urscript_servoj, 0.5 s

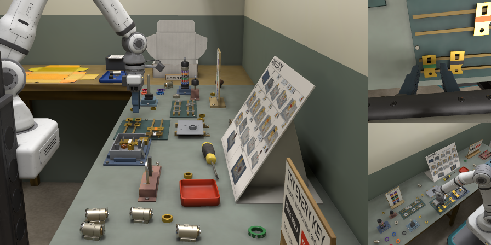R joints 62 21 125 0 34 30, 254 -368 58, 0 0 -100, -100 3 0, 36. Torso joints 438. Base. Camera -1219 -508 452, 96 -2 -29, -2 -100 0
servoj([1.0842, 0.3707, 2.1836, -0.0017, 0.5882, 0.5187])
rq_move(171)
set_torso([0.438])
set_base([0.000, 0.000, 0.0000])

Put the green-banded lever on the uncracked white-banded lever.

servoj([1.0845, 0.4399, 2.1994, -0.0018, 0.5026, 0.5099])
